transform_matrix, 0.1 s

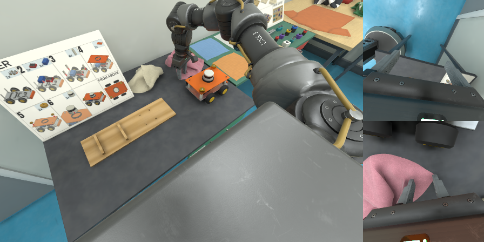R 631 -421 796, 0 0 -100, -39 92 0, 43. L 450 400 962, 0 0 -100, 100 9 0, 110. Base. Head -36 58. Camera 107 -41 1324, 43 -31 -84, -58 -81 0
right matrix: -0.920 -0.391 -0.004 0.631 -0.391 0.920 0.001 -0.421 0.004 0.002 -1.000 0.796; gripper: 0.043
left matrix: -0.088 0.996 0.000 0.450 0.996 0.088 -0.001 0.400 -0.001 0.000 -1.000 0.962; gripper: 0.110
base: 0.000 0.000 0.000
head: -0.624 1.005

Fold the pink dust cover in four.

right matrix: -0.920 -0.392 -0.004 0.631 -0.392 0.920 0.001 -0.421 0.003 0.002 -1.000 0.791
